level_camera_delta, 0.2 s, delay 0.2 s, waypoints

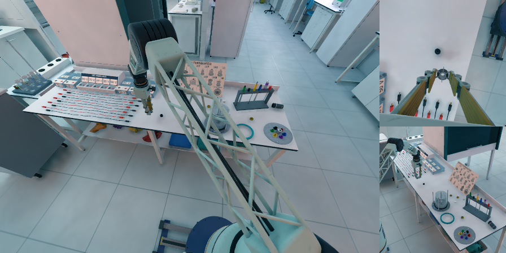R -320 768 794, -1 100 2, -11 2 -99, 45. Base. Camera 866, 0 78 63, 100 0 0

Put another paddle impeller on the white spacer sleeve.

R598468488498500498484 B500499500
